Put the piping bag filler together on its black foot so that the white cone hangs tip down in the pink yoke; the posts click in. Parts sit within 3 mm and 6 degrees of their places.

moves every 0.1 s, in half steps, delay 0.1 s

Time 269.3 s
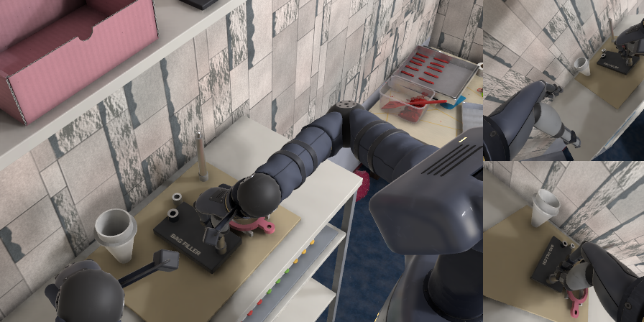C547 R479733422500600505425497566002t522539622i521553626m503560625r488551622l472552609e547702465 L442689356500600500554500416096t515512623i521394624m504394625r487393622l472396602e456666258

R503484500t494475502i500522500m500515500r500525501l499523500
R501464499t493466501i500524499m500519500r500527500l500523501e491480505
R500436500t496481501i500518499l500514500e483448511
R500416500t498494500m501507500l502509499e480416516
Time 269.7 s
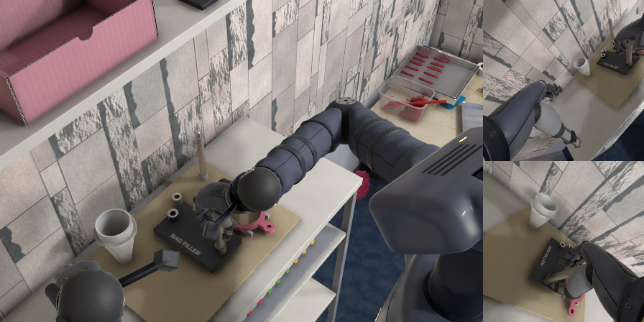C547 R479728422500600505425497566049t516512624i521576626m503577625r487577622l471577610e546700466 L442689356500600500554500416096t515512623i521394624m504394625r487393622l472396602e456666258

R499404501t500503500l502505499e484400515
R498402510e497400514
R494424541e529414520
R487454572497500500500l500501500e554452523
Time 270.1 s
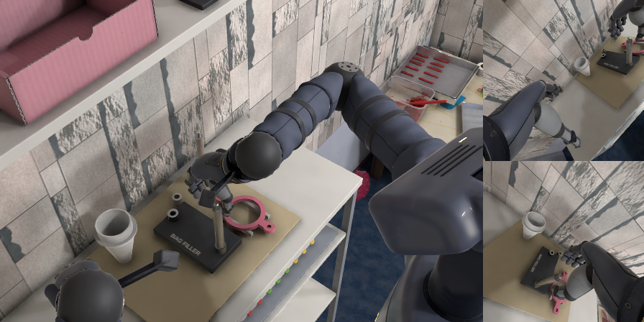C547 R478706426500600505425497566054t515512624i521581625m504581625r487581622l473583609e545676470 L442689356500600500554500416096t515512623i521394624m504394625r487393622l472396602e456666258

R484482591e564484522
R483504600497500500500
R482510604497500500500
R480510603
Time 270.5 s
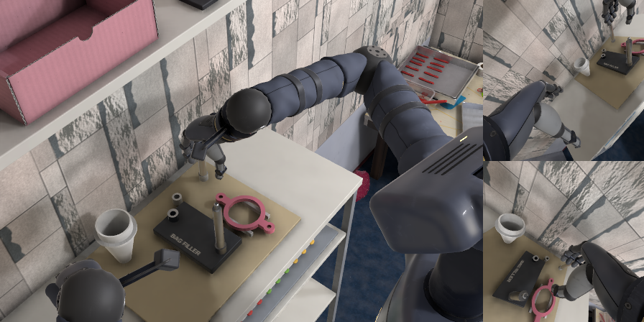C547 R474705447501600502425499566054t515512624i521581625m504581625r487582622l473584609e558675474 L442689356500600500554500416096t515512623i521394624m504394625r487393622l472396602e456666258

R480510600499500501500
R482512598499500501500
R483510597499500501500
R485512587499500501500
